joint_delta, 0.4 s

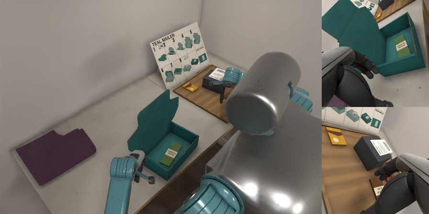R joints 13 61 -10 117 24 -97 80, 427 -475 950, 1 -2 -100, 53 -85 3, 92, tips 15 -7 125, 21 101 126, 4 100 125. L joints 28 48 -29 132 60 -72 -1, 389 154 974, 5 -7 -100, -58 81 -9, 60, tips 15 -9 124, 21 -84 125, 4 -84 125. Torso joints 345. Base. Camera -54 513 1818, 50 -54 -67, -73 -68 0

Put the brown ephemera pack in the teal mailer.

R615465516258446417573501t500499500i500499500m500500500 L500500500500500500500499t500500500i500500500m500500500 B500500500
